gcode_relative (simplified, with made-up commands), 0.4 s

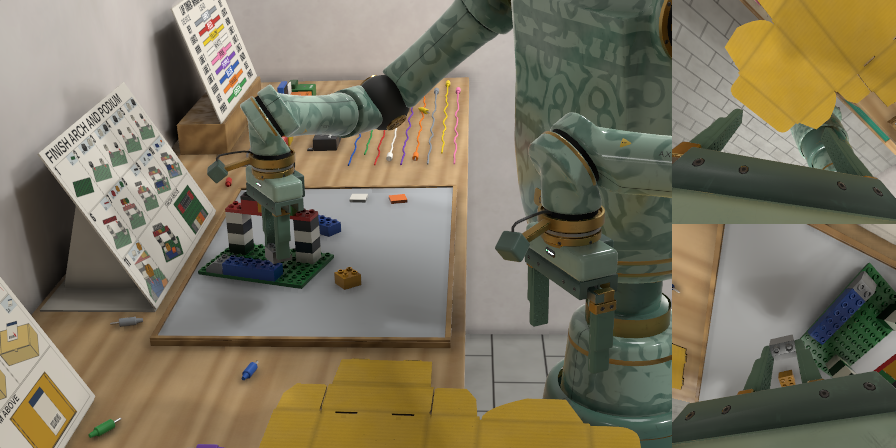R 476 -242 96, 2 0 -100, 10 -99 1, 31. L 318 320 168, 0 0 -100, -1 -100 0, 110. Base. Camera 905 1207 736, -32 -87 -37, -93 36 -6

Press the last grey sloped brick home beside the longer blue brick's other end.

T1 G91 G1 X-21.1 Y-31.0 Z1.6 A0.7 B0.1 C-26.7 S0.0
